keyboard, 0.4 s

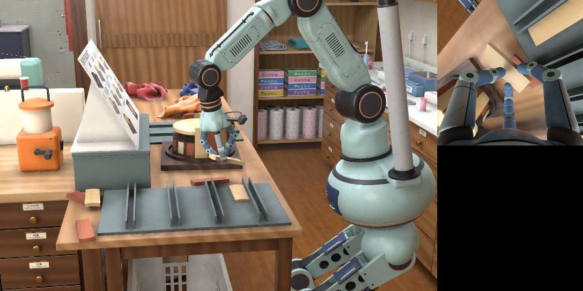R 9 539 1631, 19 97 14, -82 23 -53, 29, tips 0 -18 143, 23 9 145, -23 9 145. Base. Camera 633, 0 30 95, 100 0 0

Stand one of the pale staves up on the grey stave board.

> a8 s19 k2 q29 j2 x15
